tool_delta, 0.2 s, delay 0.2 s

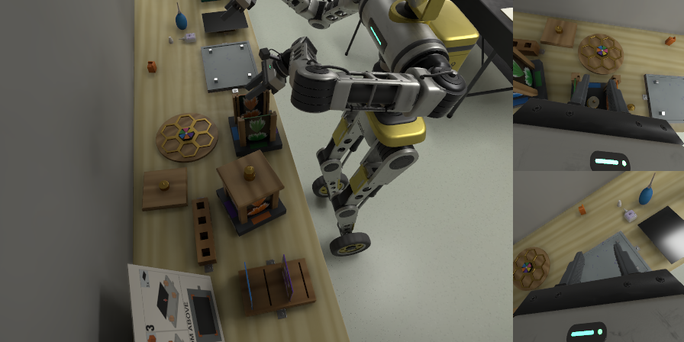R -115 716 1154, -70 71 13, 18 0 98, 54. L -27 745 775, -74 67 -6, -5 4 100, 32. Base. Camera 972, -1 84 54, 100 1 0

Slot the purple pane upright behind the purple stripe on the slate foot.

R500500500500500500500 L510405475483494523500 B500500500
